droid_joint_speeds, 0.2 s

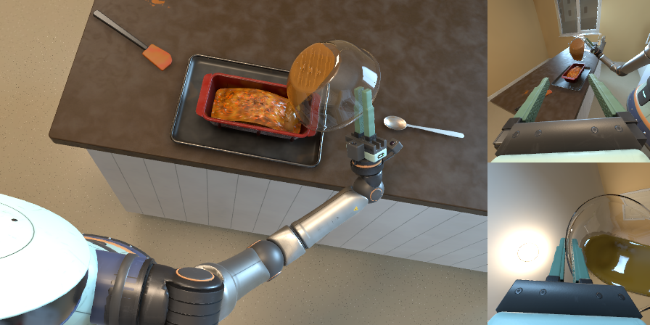R joints 26 22 43 68 -45 73 13, 504 -492 1174, 58 32 75, 49 60 -63, 10. L joints 17 45 31 133 -67 78 -17, 348 201 1234, 44 -88 -16, -90 -44 -3, 80. Torso joints 376. Camera -8 -280 1995, 37 0 -93, 16 -99 6

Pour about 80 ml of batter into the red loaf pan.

[-0.01, 0.08, -0.08, 0.11, -0.10, 0.05, -0.05, 1.00, -0.01, -0.01, 0.00, 0.00, 0.00, 0.00, -0.01, 0.00, 0.002]
